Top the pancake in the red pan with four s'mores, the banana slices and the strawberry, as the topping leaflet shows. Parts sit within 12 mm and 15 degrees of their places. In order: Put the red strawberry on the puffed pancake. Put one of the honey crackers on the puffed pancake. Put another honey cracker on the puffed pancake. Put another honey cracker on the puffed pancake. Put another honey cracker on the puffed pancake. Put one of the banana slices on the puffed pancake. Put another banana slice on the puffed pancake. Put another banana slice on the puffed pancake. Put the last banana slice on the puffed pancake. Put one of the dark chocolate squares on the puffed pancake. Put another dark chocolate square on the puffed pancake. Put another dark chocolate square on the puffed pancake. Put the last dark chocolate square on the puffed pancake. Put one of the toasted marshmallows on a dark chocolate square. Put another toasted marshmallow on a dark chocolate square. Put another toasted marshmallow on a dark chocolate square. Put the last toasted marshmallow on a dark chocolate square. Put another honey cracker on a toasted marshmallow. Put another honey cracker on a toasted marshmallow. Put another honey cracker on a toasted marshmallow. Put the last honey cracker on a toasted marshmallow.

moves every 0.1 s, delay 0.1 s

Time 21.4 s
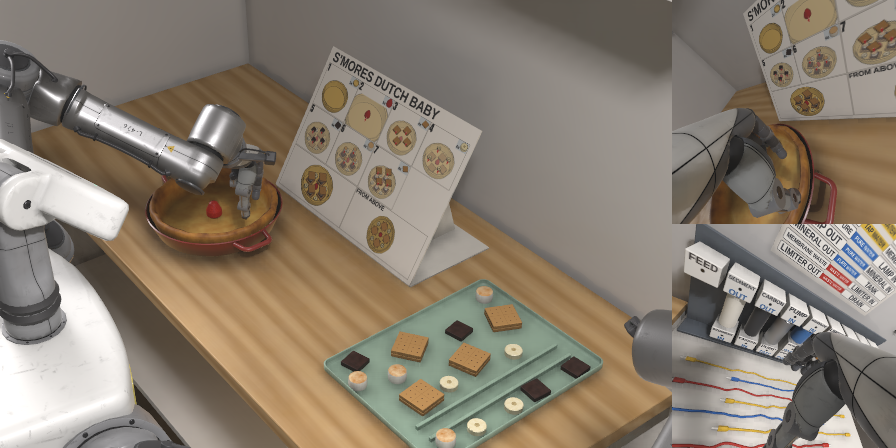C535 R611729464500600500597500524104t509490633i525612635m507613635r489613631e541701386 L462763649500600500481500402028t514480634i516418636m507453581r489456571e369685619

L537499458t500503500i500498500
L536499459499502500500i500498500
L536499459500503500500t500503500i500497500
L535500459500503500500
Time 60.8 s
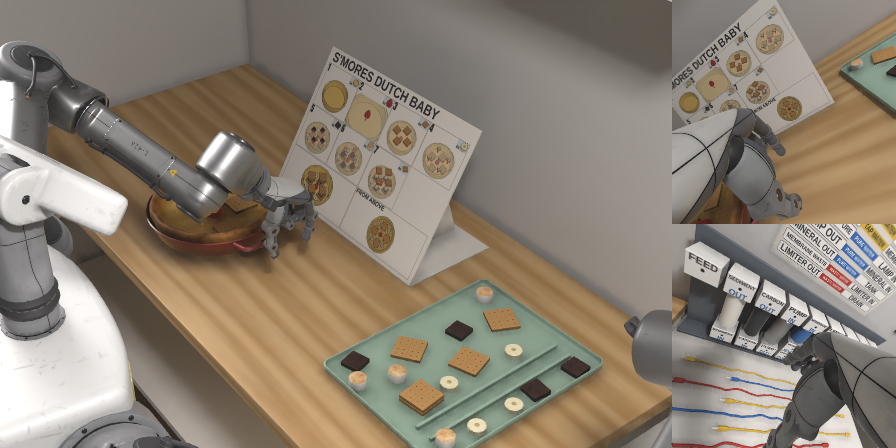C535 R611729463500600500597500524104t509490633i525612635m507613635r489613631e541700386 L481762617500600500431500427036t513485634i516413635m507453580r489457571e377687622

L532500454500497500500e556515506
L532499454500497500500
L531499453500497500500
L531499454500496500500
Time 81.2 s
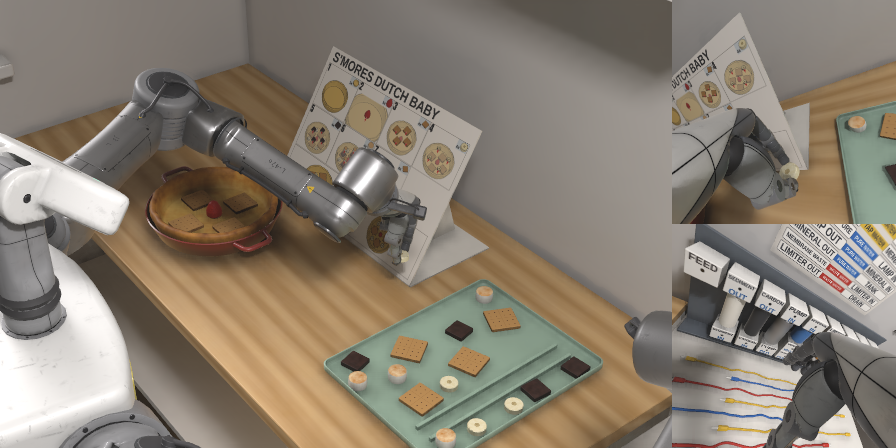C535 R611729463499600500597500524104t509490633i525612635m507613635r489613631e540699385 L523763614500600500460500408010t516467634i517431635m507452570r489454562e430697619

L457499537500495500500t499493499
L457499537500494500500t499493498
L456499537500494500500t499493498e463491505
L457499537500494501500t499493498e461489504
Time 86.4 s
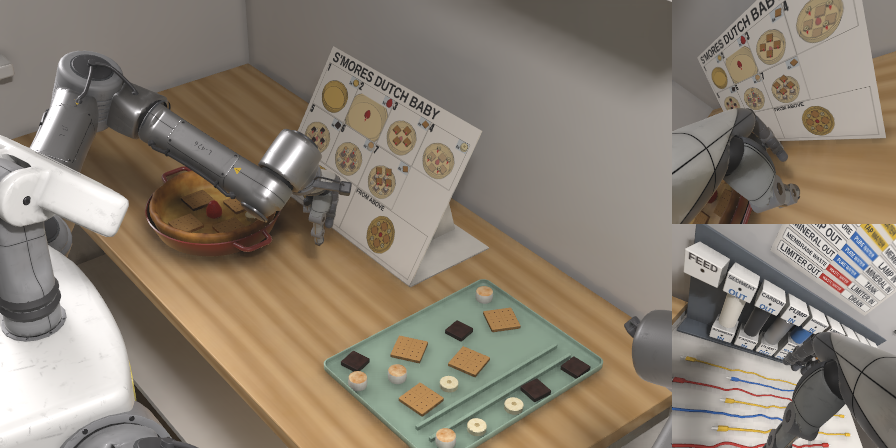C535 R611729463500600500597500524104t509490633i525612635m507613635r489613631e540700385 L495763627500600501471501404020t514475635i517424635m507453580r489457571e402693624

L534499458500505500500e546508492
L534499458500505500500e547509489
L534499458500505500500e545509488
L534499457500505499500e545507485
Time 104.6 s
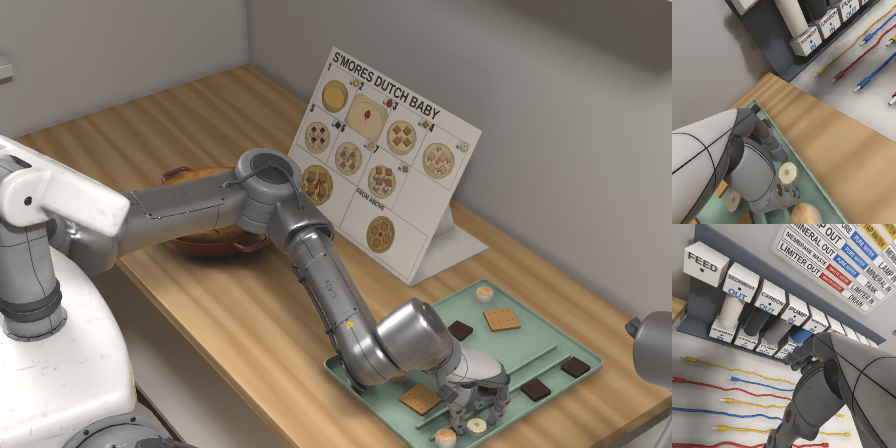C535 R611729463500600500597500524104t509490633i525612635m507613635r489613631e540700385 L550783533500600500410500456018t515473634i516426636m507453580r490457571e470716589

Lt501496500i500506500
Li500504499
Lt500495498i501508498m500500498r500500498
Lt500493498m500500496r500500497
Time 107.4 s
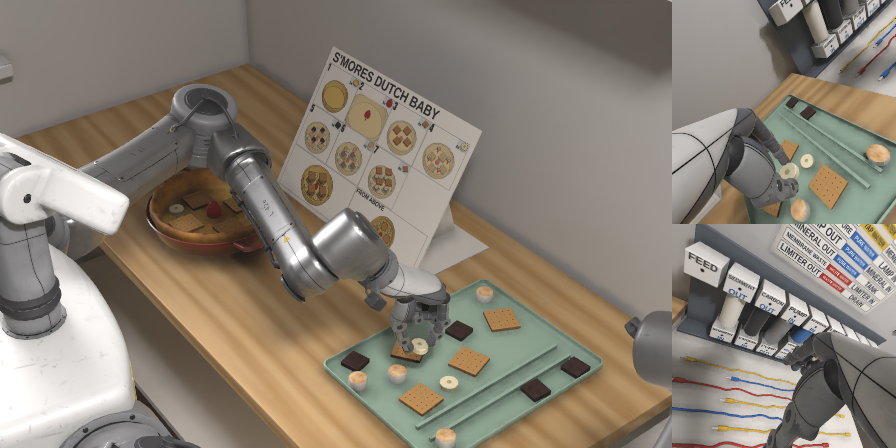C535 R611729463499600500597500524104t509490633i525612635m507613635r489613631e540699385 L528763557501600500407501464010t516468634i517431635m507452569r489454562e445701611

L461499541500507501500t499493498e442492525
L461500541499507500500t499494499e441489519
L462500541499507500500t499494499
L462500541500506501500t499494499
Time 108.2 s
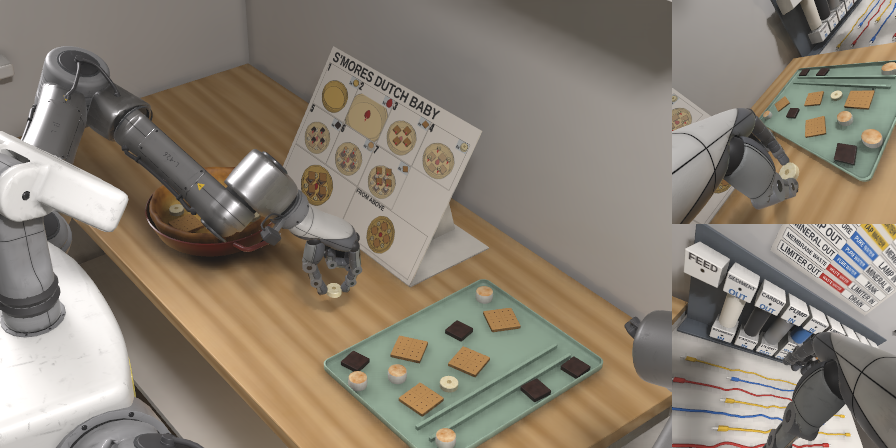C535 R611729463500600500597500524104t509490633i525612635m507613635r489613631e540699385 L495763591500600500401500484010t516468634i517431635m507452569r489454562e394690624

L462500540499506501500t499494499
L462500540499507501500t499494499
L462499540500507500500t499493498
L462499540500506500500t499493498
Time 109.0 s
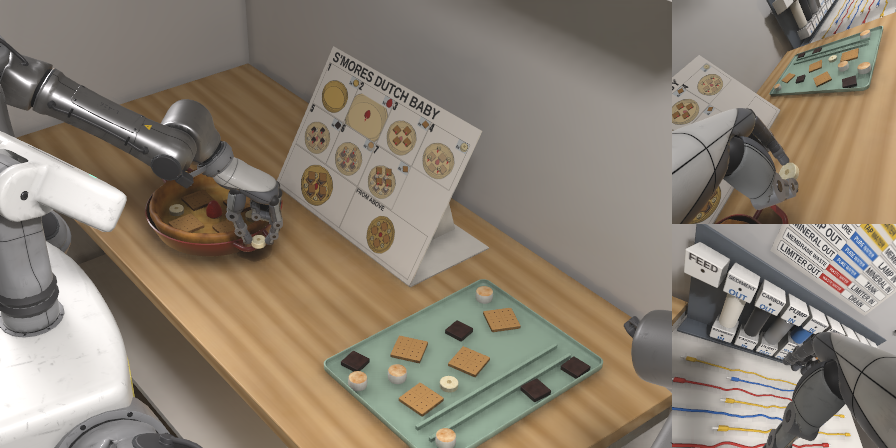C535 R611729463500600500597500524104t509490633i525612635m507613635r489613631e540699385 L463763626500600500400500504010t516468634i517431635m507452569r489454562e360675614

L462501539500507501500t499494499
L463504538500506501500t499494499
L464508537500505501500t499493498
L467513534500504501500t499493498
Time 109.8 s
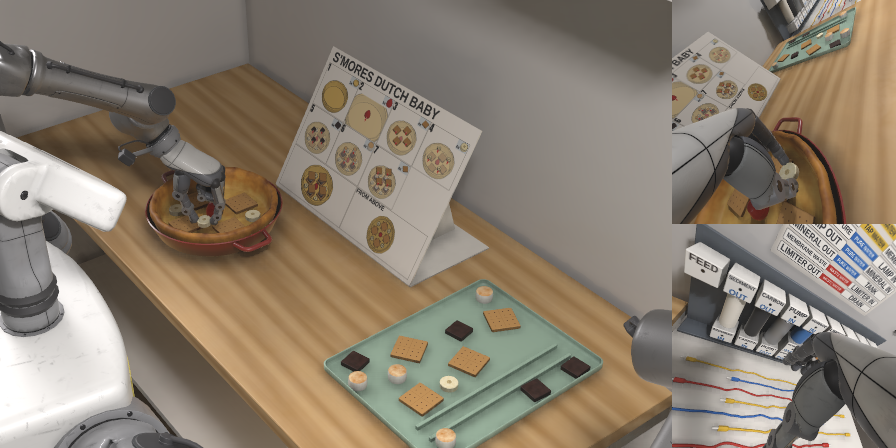C535 R611729464500600500597500524104t509490633i525612635m507613635r489613631e540699385 L437773653500600500401500515010t516468634i517431635m507452569r489454562e356675612

L499516499t499493498
L499510498t499495499i501505499
L499505499t499498500i500502500
Lt500501500i500499500
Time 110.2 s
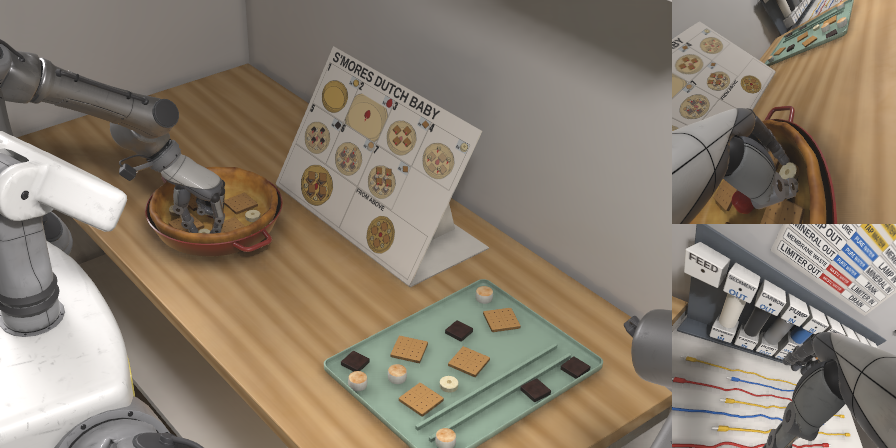C535 R611729463500600500597500524104t509490633i525612635m507613635r489613631e540699385 L437780653500600500401500515010t515468634i517431635m507452569r489454562e359677614

hold
Lt500501500i500499500
Lt500501500i500499500
Lt500503500i500497500
Lt499505500i499494500m500500502r500501503
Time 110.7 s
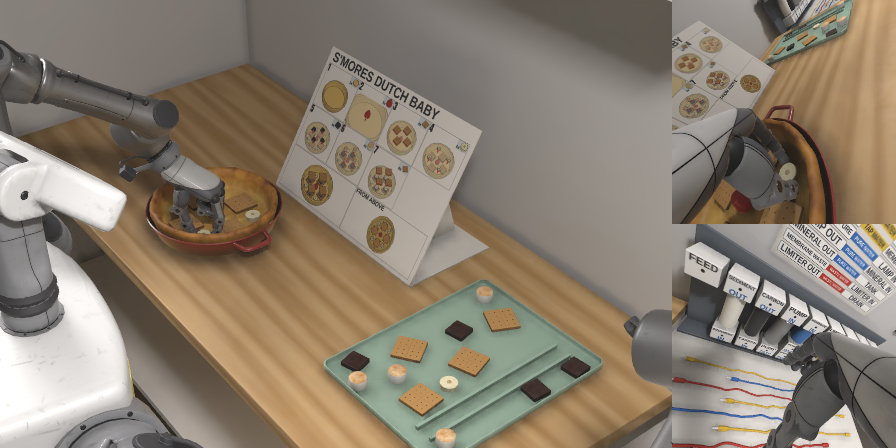C535 R611729463500600500597500524104t509490633i525612635m507613635r489613631e540699385 L437780653500600500401500515013t515470634i517430635m507452569r489454562e359678614

Li499494500m500499504r500501505
Lt500502500i500495500m500500506r500501506
Li500496500m500500504r501501505
Li500498500m500502505r501501504
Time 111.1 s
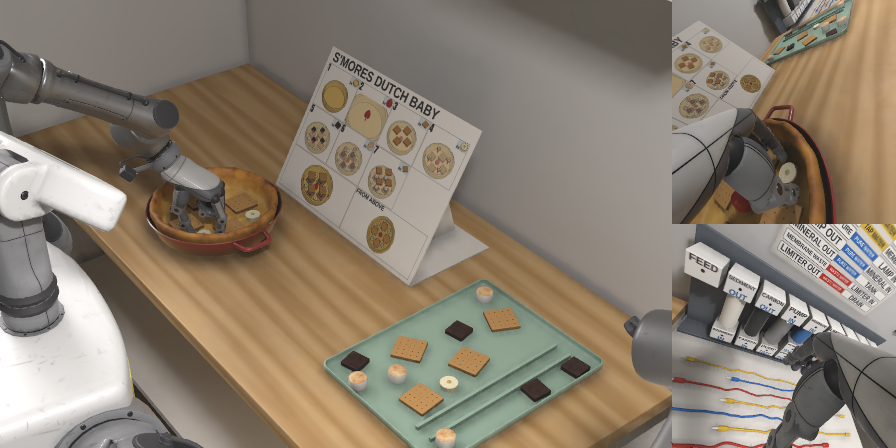C535 R611729463500600500597500524104t509490633i525612635m507613635r489613631e540699385 L437780653500600500401500515021t514475634i516423635m507451573r489455567e359678614

Li500501500m500501505
Lt500498500i500501500
Lt501494499i501505499m499500500r500500499
Lt501492498i501507499m500500496r500500497
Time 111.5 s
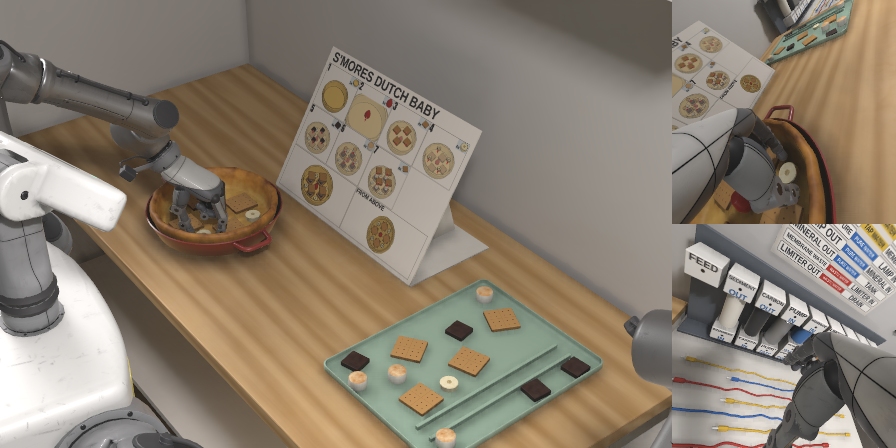C535 R611729463500600500597500524104t509490633i525612635m507613635r489613631e540699385 L437780653500600500401500515021t514474634i516422635m507453579r490456571e359678614

Lt500502500i500501500m500500501r500501501
L500499498i499498501
L501499497t499505501
hold
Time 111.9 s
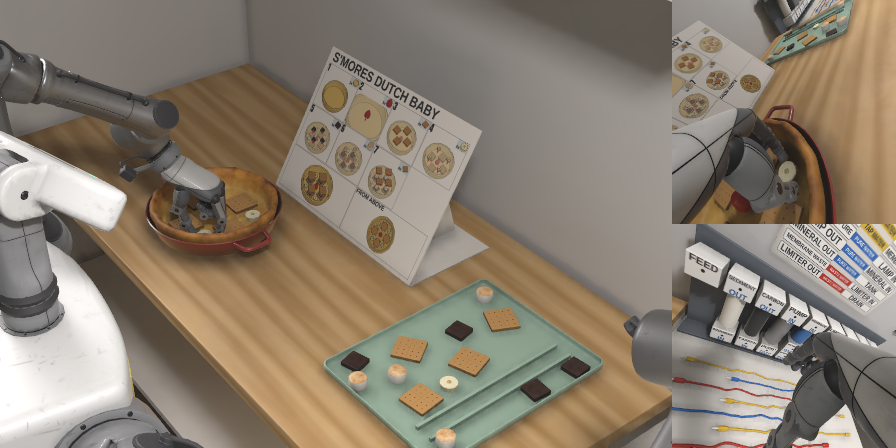C535 R611729463500600500597500524104t509490633i525612635m507613635r489613631e540699385 L437780653500600500401500515017t515473634i517425635m507453579r490457571e359678614

hold
L499499499
hold
L499494499
L499484499
L504472495
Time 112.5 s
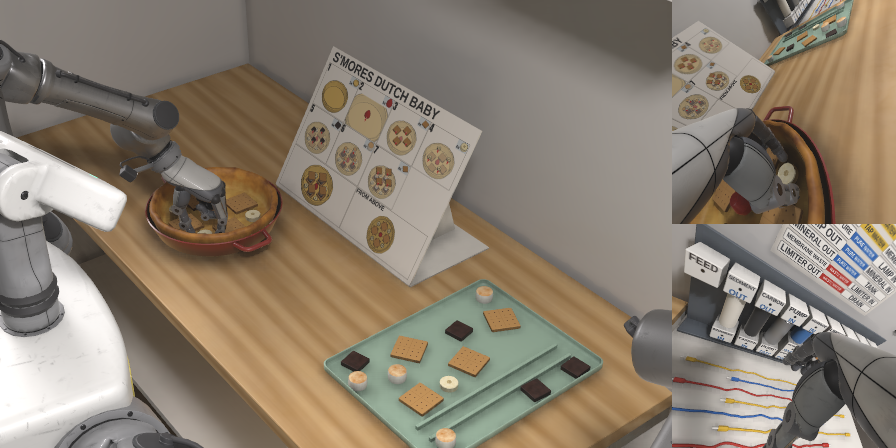C535 R611729464500600500597500524104t509490633i525612635m507613635r489613631e540699385 L437780653500600500401500515020t514475634i516424636m507453580r490457571e359677614

L512463487
L521464478
L531474469
L537486464
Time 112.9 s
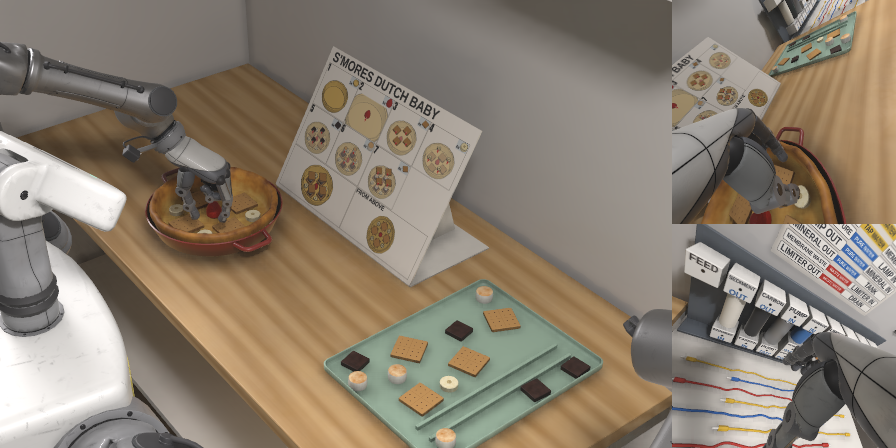C535 R610729463500600500597500524104t509490633i525612635m507613635r489613631e540699385 L442766648500600500401500515020t514475634i516424636m507453580r490457571e355673611

L540493462500499500500
L540497461
L540498460500499499500
L540499460499498499500t500501500i500499500
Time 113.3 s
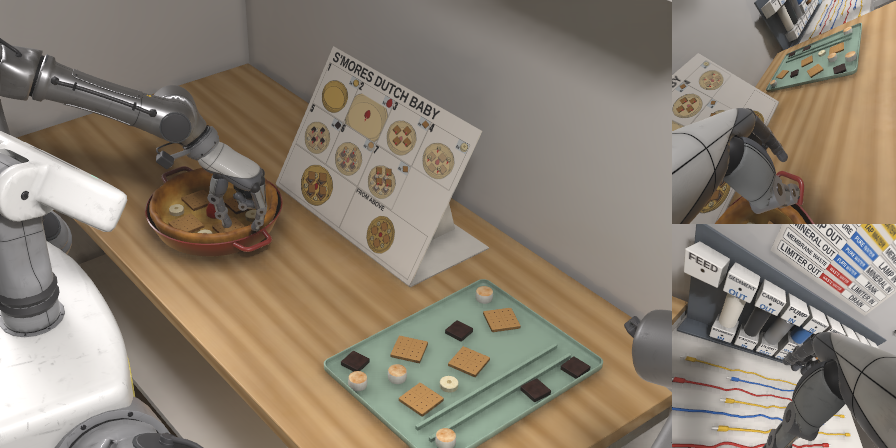C535 R611729463500600500597500524104t509490633i525612635m507613635r489613631e540699385 L459763633499600500401499514020t514475634i516424636m507453580r490457571e359675613

L539499461
L539500461500499499500e531513513
L539500461e535512512
L540499461500499499500t500501500
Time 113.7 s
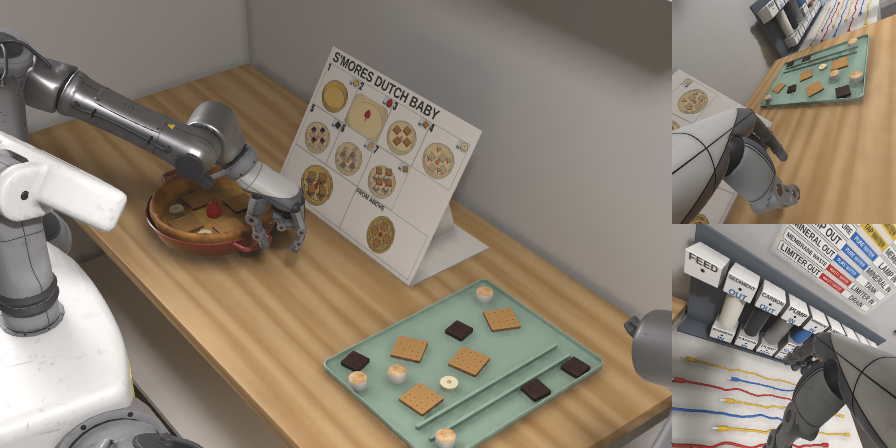C535 R611729463500600500597500524104t509490633i525612635m507613635r489613631e540699385 L476763616499600500401499513021t514475634i516423636m507453580r490457571e369680619

L540499461500498499500
L539499461i500499500
L539499461500499499500
L539499461500499499500
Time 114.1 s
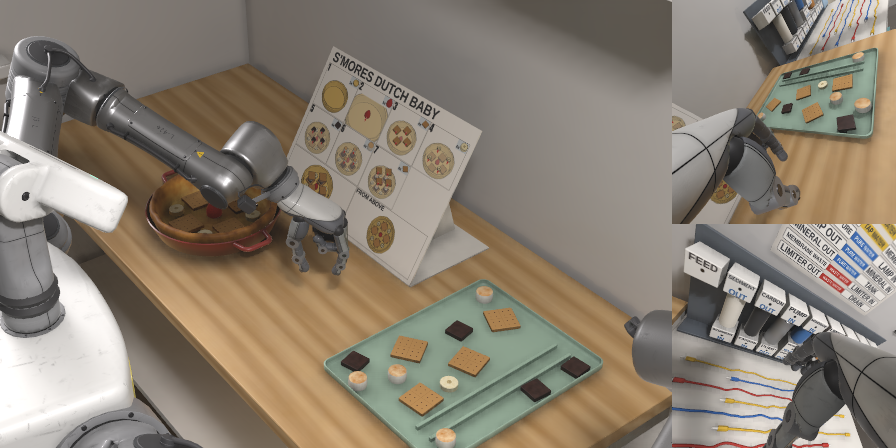C535 R611729463500600500597500524104t509490633i525612635m507613635r489613631e540699385 L494763600499600500401499511022t514476634i516423636m507453580r490457571e386686623

L539499461500499499500
L539500461500499499500e551516498
L539499461500499499500
L539500462
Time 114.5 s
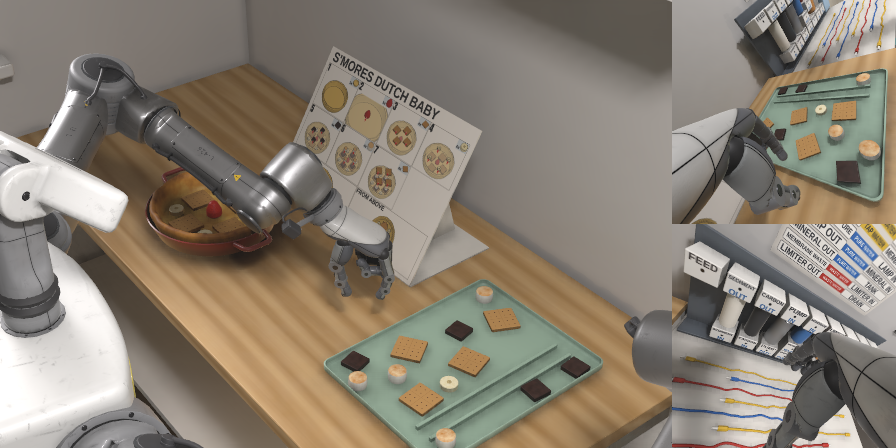C535 R611729463500600500597500524104t509490633i525612635m507613635r489613631e540699385 L511763584499600500400499509022t514476634i516422636m507453580r490457571e407694624

L538501462500499499500
L538504462
L538508462500499499500e553516479
L534514466
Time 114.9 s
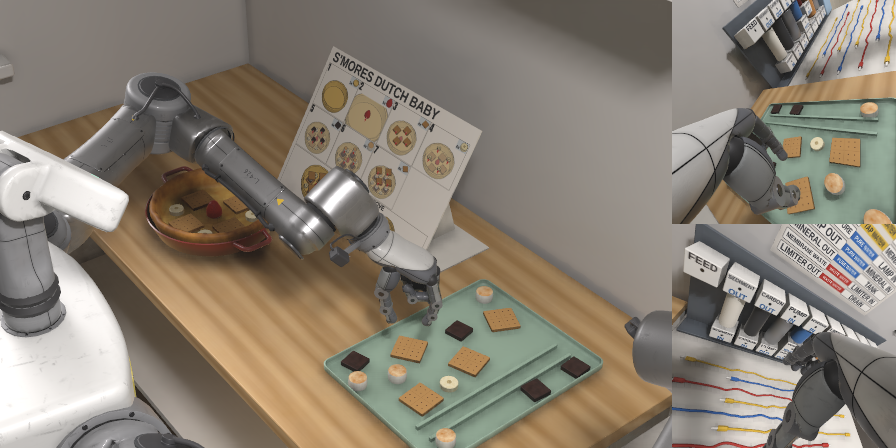C535 R611729463500600500597500524104t509490633i525612635m507613635r489613631e540699385 L529764568500600499400500508022t514476634i516422636m507453580r490457571e429701619

L527521473
L517523482
L507520492
L501514499
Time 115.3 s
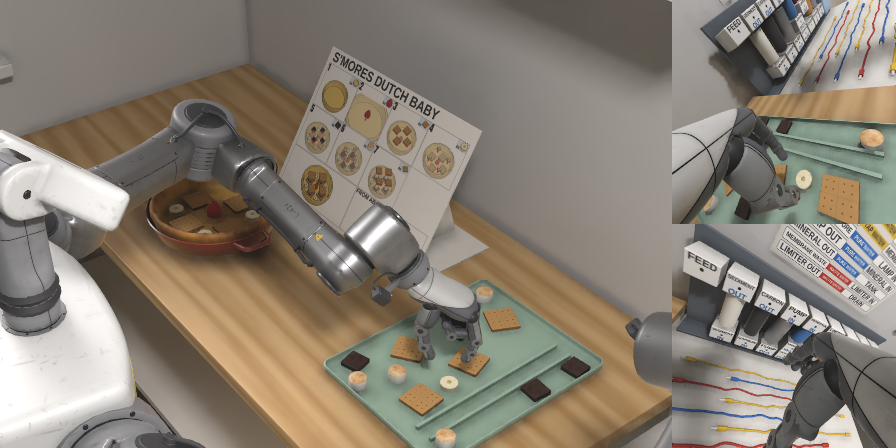C535 R611729463500600500597500524104t509490633i525612635m507613635r489613631e540698385 L542773555499600500400499507022t514476634i516422636m507453580r490457571e445710611

hold
hold
hold
hold
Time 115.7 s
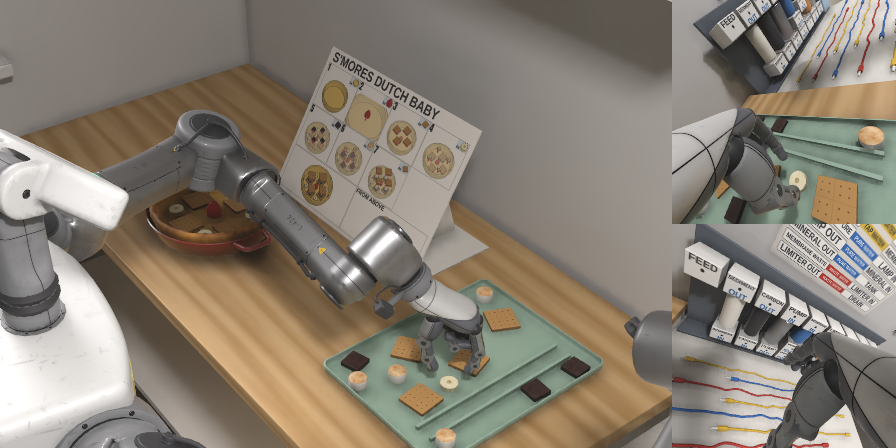C535 R611729463500600500597500524104t509490633i525612635m507613635r489613631e540698385 L542775555500600500400500507022t514476634i516422636m507453580r490457571e445711610

hold
L498499502
hold
L498500501
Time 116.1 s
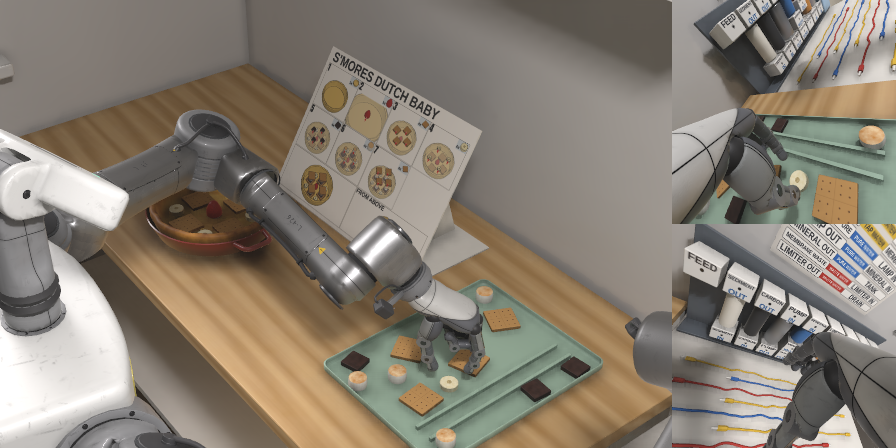C535 R611729463500600500597500524104t509490633i525612635m507613635r489613631e540698385 L542775556500600500400500507022t514476634i516422636m507453580r490457571e445711611

hold
hold
hold
L499504501
L499511501
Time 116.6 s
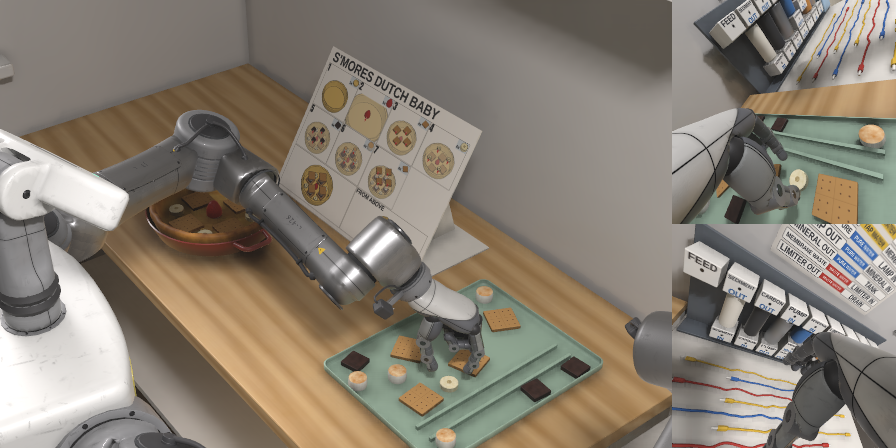C535 R611729463500600500597500524104t509490633i525612635m507613635r489613631e540698385 L542776556500600500400500507022t514476634i516422636m507453580r490457571e445712611

L499515500
L498515500501500500500
L498511500
L499507500
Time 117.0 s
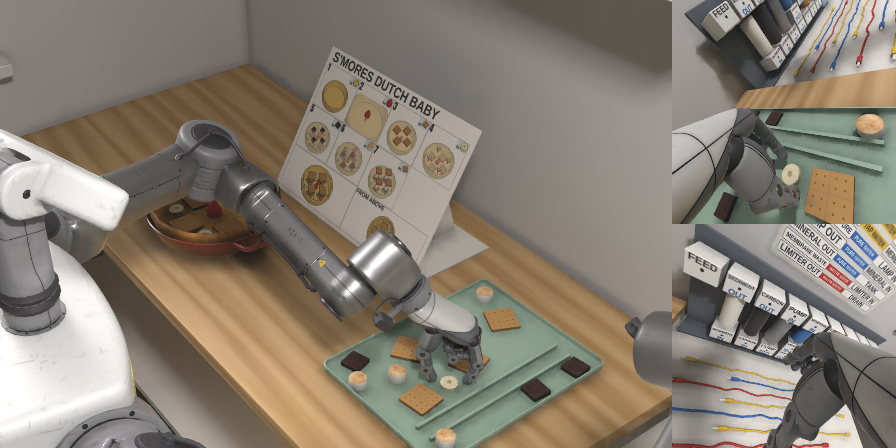C535 R611729463500600500597500524104t509490633i525612635m507613635r489613631e540698385 L542782556500600500400500507022t514476634i516422636m507453580r490457571e445716610

hold
hold
Lt501498500i500502500
Lt501494500i500506500
Lt501491500i500509500
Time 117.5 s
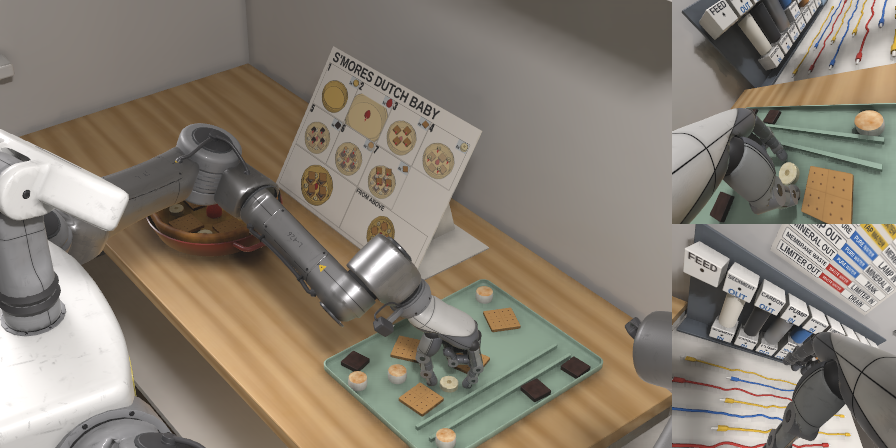C535 R611729463500600500597500524104t509490633i525612635m507613635r489613631e540698385 L542783556500600500400500507021t514475634i516423636m507453580r490457571e445717609

Lt501496500i500506500
Lt501496500i500506500
Lt500497499i500505498m500500499r500500499
Lt500493498i501509497m500500497r500500497
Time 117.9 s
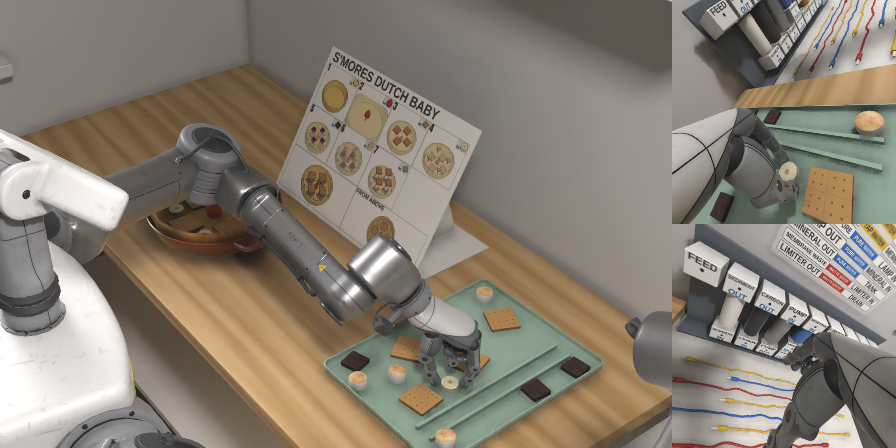C535 R611729463500600500597500524104t509490633i525612635m507613635r489613631e540698385 L542783556500600500400500507013t515470635i516428636m507453580r490457571e445717610

Lt500493498i501507498m500500496
Lt500492498i501507499r500500497
L498498500t500492499m500500497r500500497e502496500
L499497500t500493498m500500497r500500497
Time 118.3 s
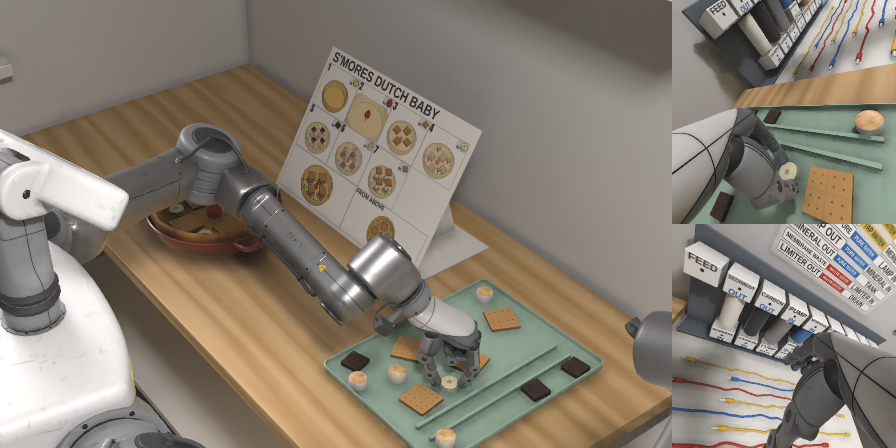C535 R611729463500600500597500524104t509490633i525612635m507613635r489613631e540698385 L542783556500600500400500507011t515469634i516430635m507453576r490457568e445717610

L499494500t500493498i501507498m500500497r500500497
L499491500t500493498m500500497r500499497
L498488500t500494499m500500497
L498486500
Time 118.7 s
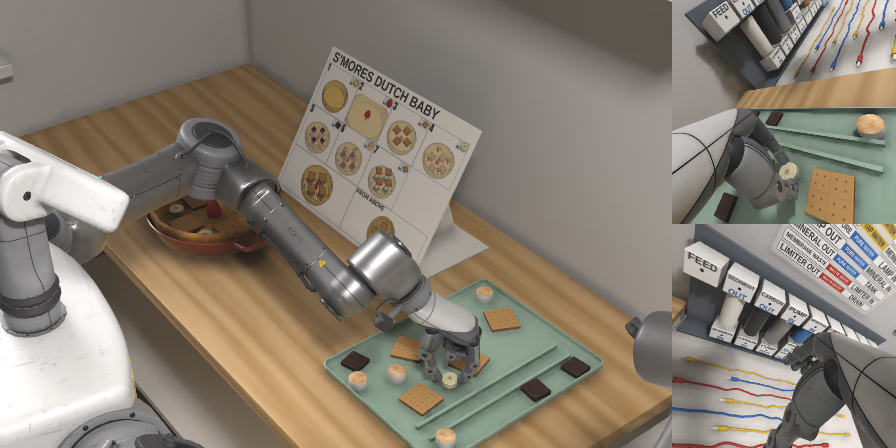C535 R611729463500600500597500524104t509490633i525612635m507613635r489613631e540699385 L542781556500600500400500507010t516468634i517431635m507453572r490456564e445715610

L499486500t500494499m500499498r499499499
L499487501t500493499
L499492501t500493498r500498499
Lt500494498r500499499
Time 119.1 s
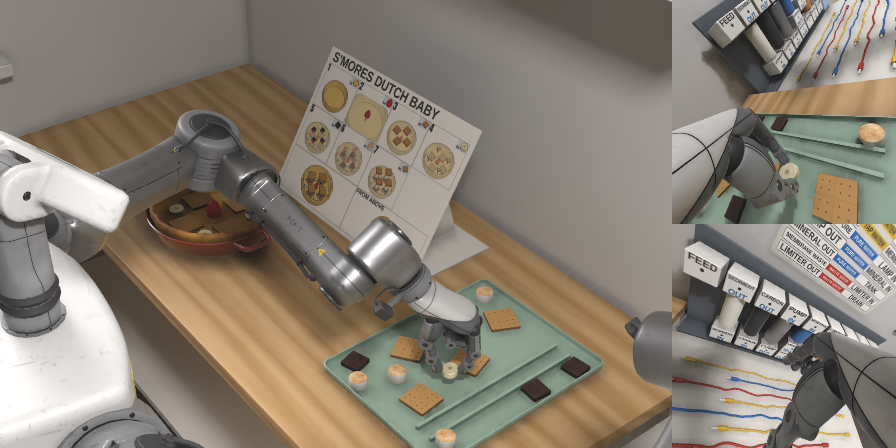C535 R611729463500600500597500524104t509490633i525612635m507613635r489613631e540699385 L542775556500600500400500507010t516468634i517431635m507452570r489455562e445711611

L498499500t500494498
Lt500494499
Lt500494499
L499499500t500494499
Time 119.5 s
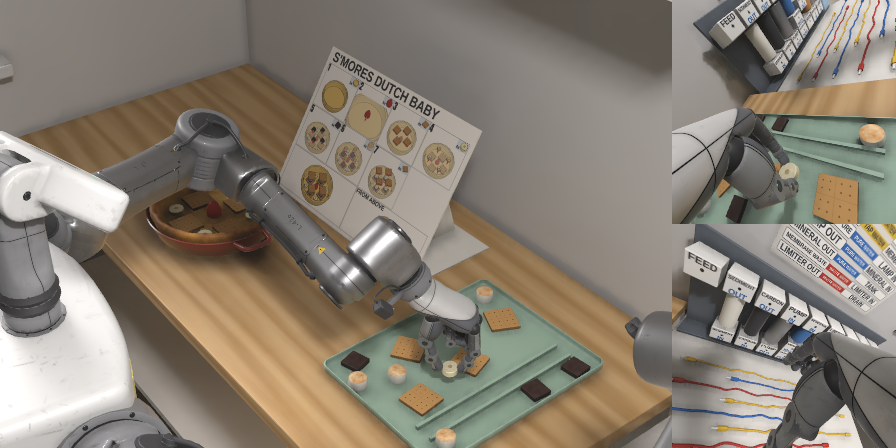C535 R611729463500600500597500524104t509490633i525612635m507613635r489613631e540699385 L542775556500600500400500507010t516468634i517431635m507452570r489454562e445711611

Lt500494499
L500499499t500494499
Lt500494498
Lt500494498
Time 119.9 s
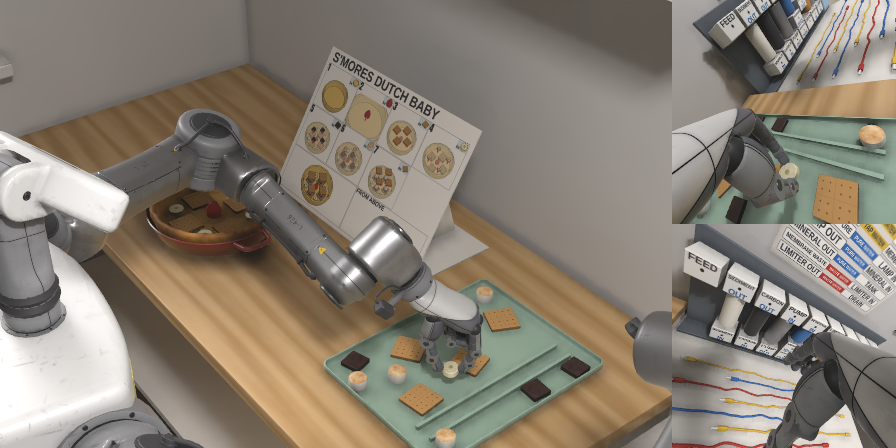C535 R611729463500600500597500524104t509490633i525612635m507613635r489613631e540699385 L542775555500600500400500507010t515468634i517431635m507452570r489454562e445711610

L498499501t500494498
Lt500494499
L498494501t500494499
L498485501t500494499
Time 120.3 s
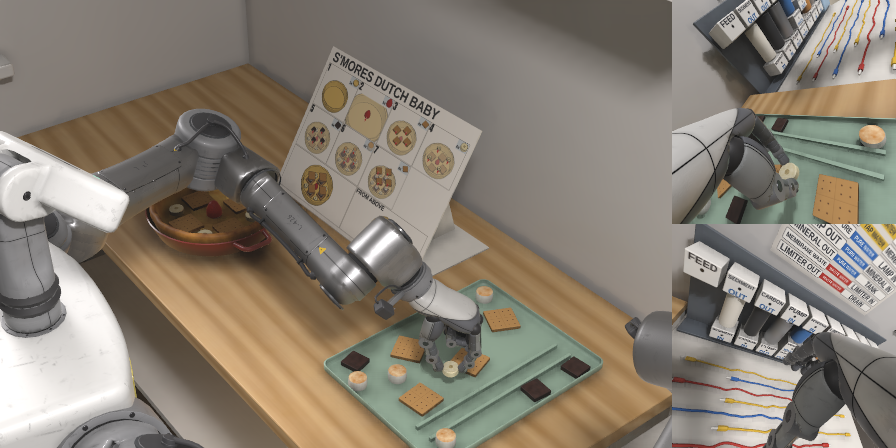C535 R611729463500600500597500524104t509490633i525612635m507613635r489613631e540699385 L542775556500600500400500507010t516468634i517431635m507452570r489454562e445711610

L493476508t500494499
L483472521t500494498
L474475535t500494498
L469484542t500494498e461478520
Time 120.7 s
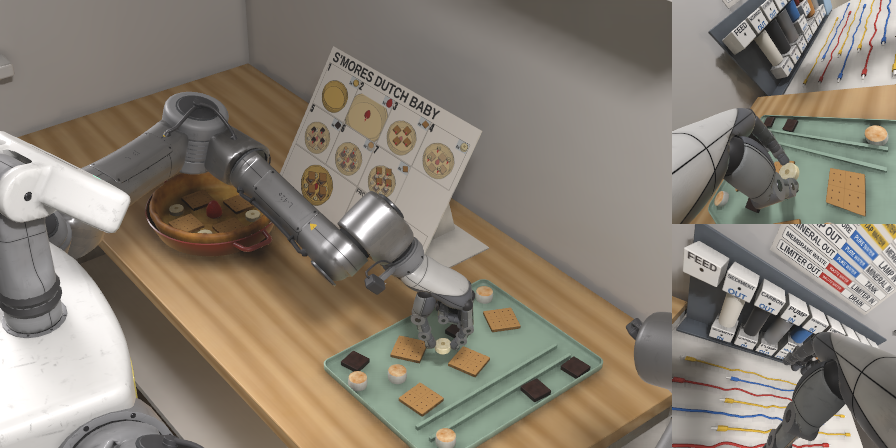C535 R611729463499600500597501524104t509490633i525612635m507613635r489613631e540699385 L538765561500600501400500507010t516468634i517431635m507452570r489454562e441705614

L467493545t500494499
L467497545t499494499
L466498545t499494499
L466499545t500494499
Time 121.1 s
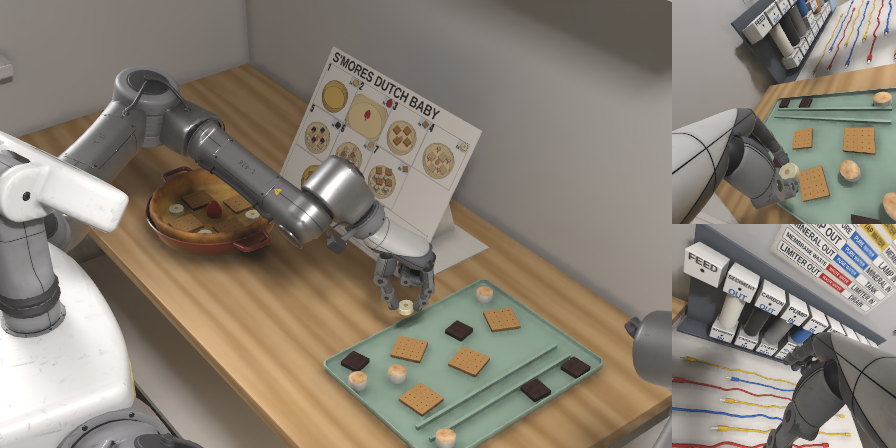C535 R611729463500600500597500524104t509490633i525612635m507613635r489613631e540699385 L524763580500600500400500507010t516468634i517431635m507452570r489454562e422698621

L467499545t499494498
L467500545t499494498e461485504
L467500545t499494498e462483502
L467499545t499494499e465485500
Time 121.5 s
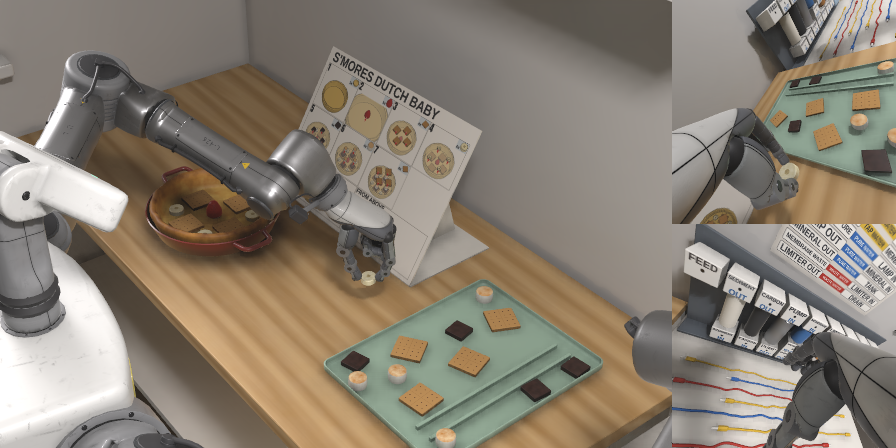C535 R611729463500600500597500524104t509490633i525612635m507613635r489613631e540699385 L510763599500600500400500507010t516468634i517431635m507452570r489454562e403692624

L467499545t499494499e468486498
L467499544t499494499e470488497
L467499544t499494498e474489496
L467499544t499494498e479490496
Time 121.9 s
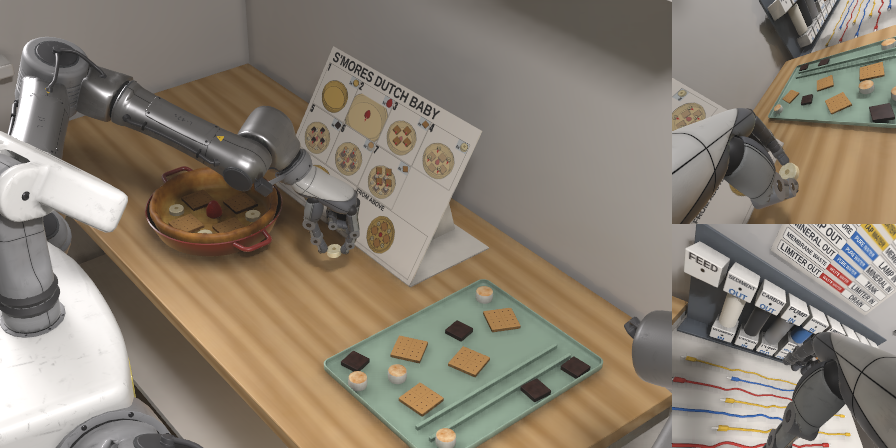C535 R611729463500600500597500524104t509490633i525612635m507613635r489613631e540699385 L496762618501600500400501507010t516468634i517431635m507452570r489454562e387686623

L467500545t499494498e481493496
L467499544t499494499e483494496
L467499544t499494499e485495496
L467499544t499494499
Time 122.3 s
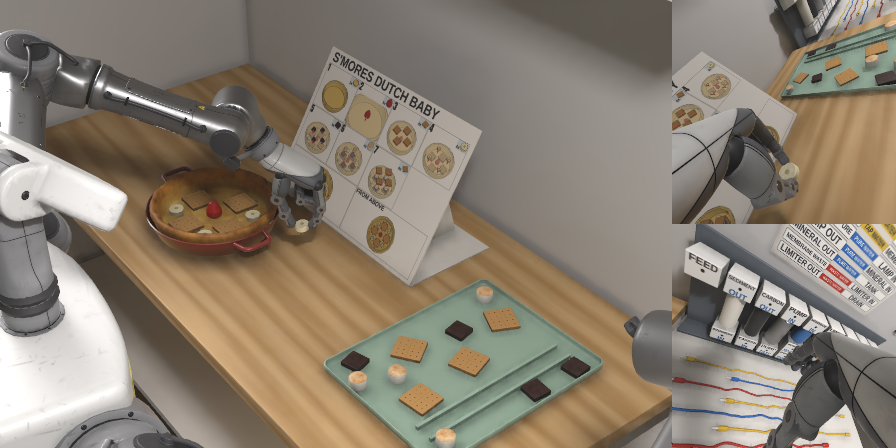C535 R611729463500600500597500524104t509490633i525612635m507613635r489613631e540699385 L481763638501600500400501507010t516468634i517431635m507452570r489454562e377682621

L467499544t499493498
L467499544t499493498
L467499544t499494498
L467499544t499494499
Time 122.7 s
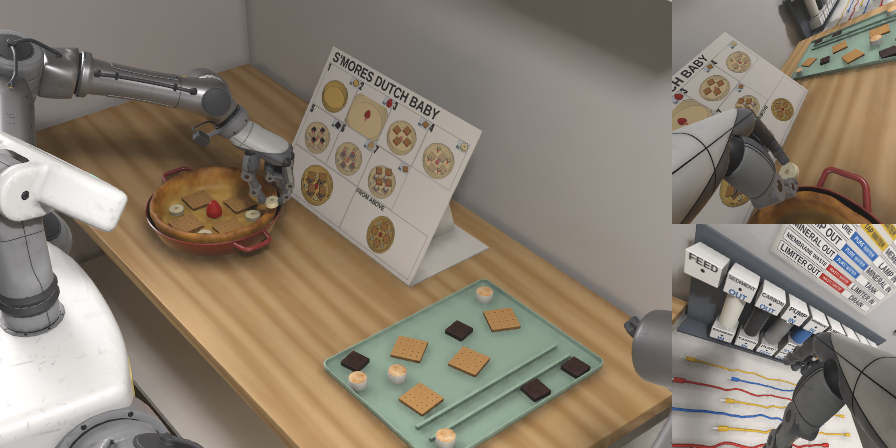C535 R611729463500600500597500524104t509490633i525612635m507613635r489613631e540699385 L467763657500600500400500507010t516468634i517431635m507452570r489454562e371681619

L467500544t499494499
L467502544t499494499
L469506542t499494498e513511505
L469510541t499494498
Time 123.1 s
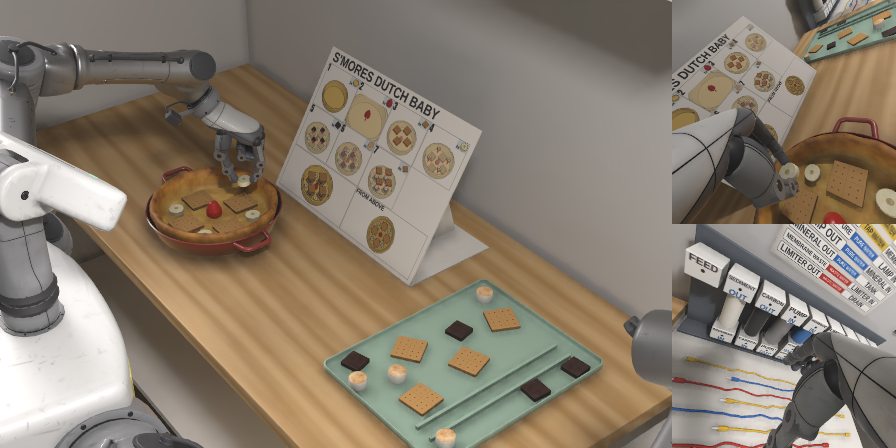C535 R611729463500600500597500524104t509490633i525612635m507613635r489613631e540699385 L451764678500600500400500507010t516468634i517431635m507452570r489454562e373685620

L474515535t499494498
L480523526t499494499
L488525515t499494499
L494525506t499494499
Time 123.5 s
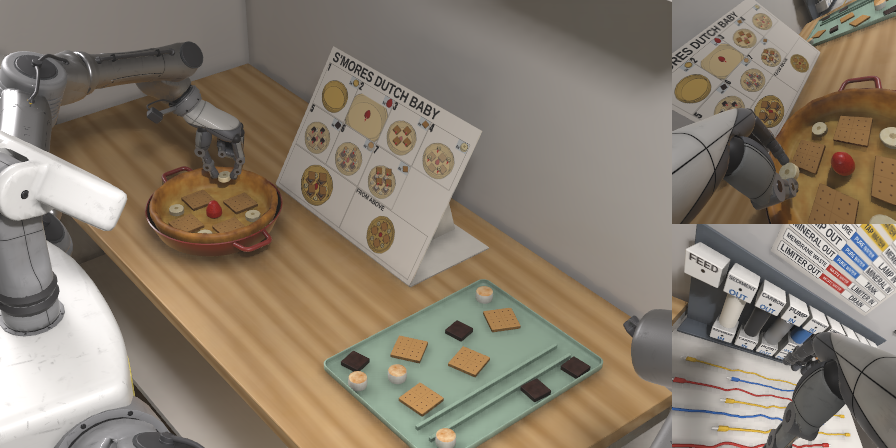C535 R611729464500600500597500524104t509490633i525612635m507613635r489613631e540699385 L443772689500600500400500507010t516468634i517431635m507452570r489454562e378691623

L498520500t499493498
L500513498t499493498
L499506499t499497499i500503499
L500502498t500501500i500501500
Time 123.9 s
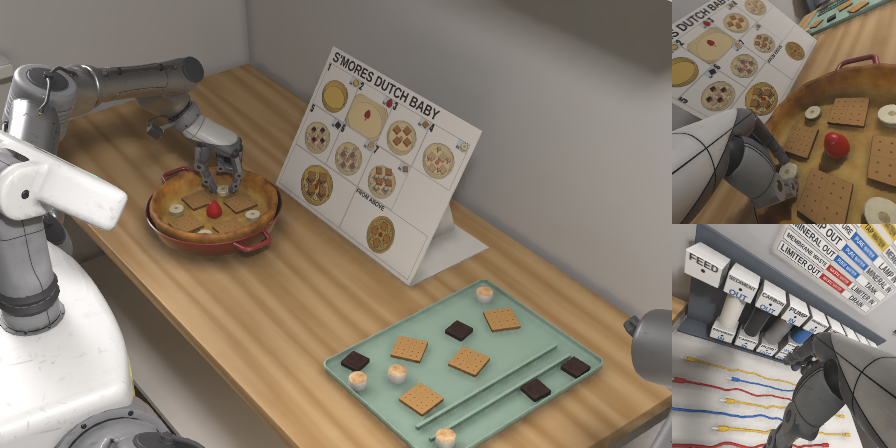C535 R611729464500600500597500524104t509490633i525612635m507613635r489613631e540699385 L442780690500600500400500507010t516468634i517431635m507452570r489454562e381697623

Li500499500
Lt500501500
Li500499500
Lt500501500i500498500
Lt499504500i500495500
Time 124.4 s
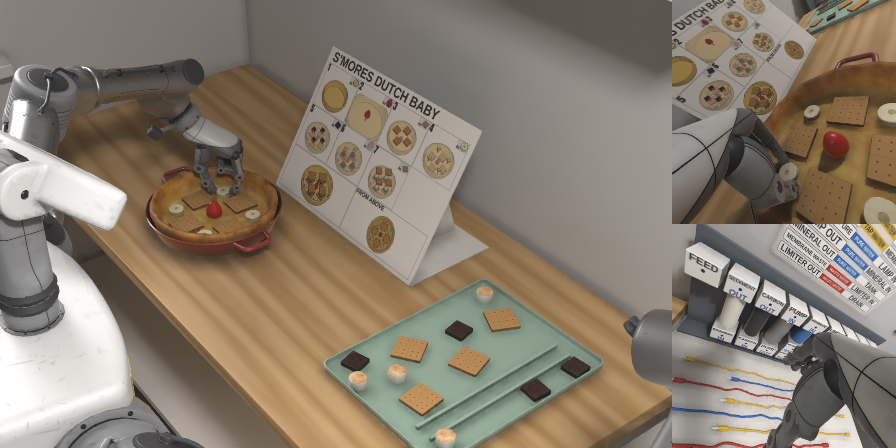C535 R611729463500600500597500524104t509490633i525612635m507613635r489613631e540699385 L442780690500600500400500507013t515470634i516430635m507452570r489454562e381698623

Lt499505500i500494500
Lt500503500
Li500497500
Li500499500
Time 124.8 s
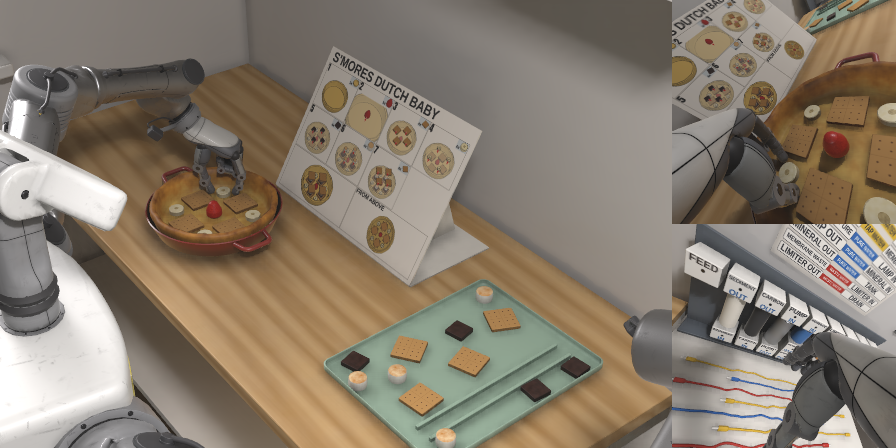C535 R611729464500600500597500524104t509490633i525612635m507613635r489613631e540699385 L442780690500600500400500507020t515474634i517424635m507452570r489454562e381698623

Li500501500
Li500502500
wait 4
L499498498
hold
Lm500500502r500501501
Lm500501503r500501503
